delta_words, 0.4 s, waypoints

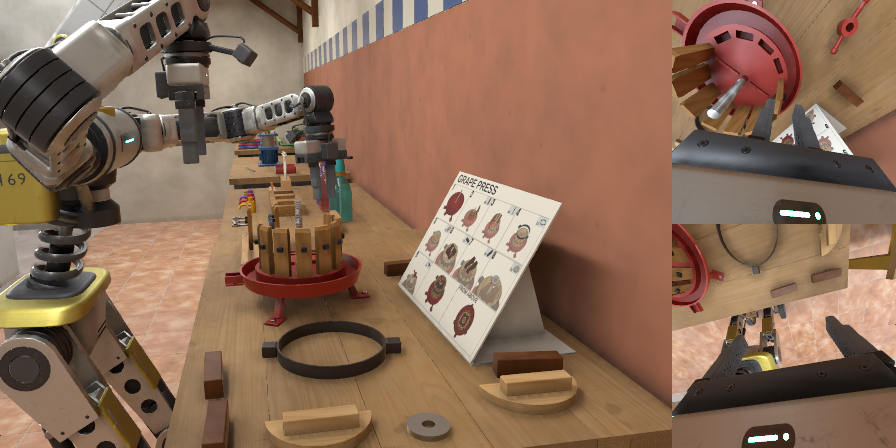R -208 73 844, 0 100 0, 14 0 -99, 110. L -32 216 1287, 5 100 -6, 80 -1 59, 26. Base. Camera 445, -1 22 98, 100 3 0

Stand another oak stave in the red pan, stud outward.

R right 0 L left 53 down 13 away 133 tipaway 1 cw 10 tipleft 1 B500500500
